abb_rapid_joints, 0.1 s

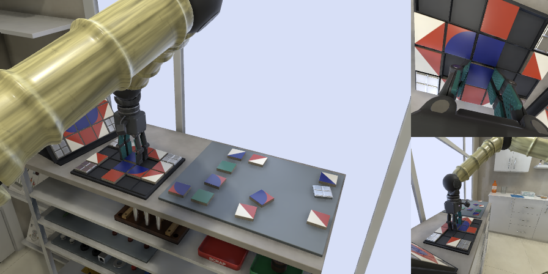R joints 116 32 36 94 -65 -52 60, 796 -237 32, 0 0 -100, 30 95 0, 48. Torso joints 675. Camera -93 -598 630, 86 13 -50, 15 -99 1
MoveAbsJ [116.5,31.5,35.7,94.3,-64.9,-52.1,60.4], vmax, fine, tool0;
g_MoveTo 47.5;
Set_torso [674.7];

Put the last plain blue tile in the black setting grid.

MoveAbsJ [116.3,31.5,35.6,94.3,-64.9,-51.8,60.4], vmax, fine, tool0;
g_MoveTo 41.7;
